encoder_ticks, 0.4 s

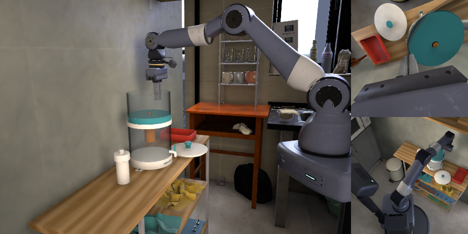R joints 45 56 38 0 86 -9, 499 -435 252, 0 0 -100, 59 81 0, 3. Torso joints 544. Camera 700 650 424, -24 -94 -23, -97 25 -2
2557,2682,2483,2048,3027,1949,3,544

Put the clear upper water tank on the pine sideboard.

2556,2670,2418,2048,3105,1950,0,544
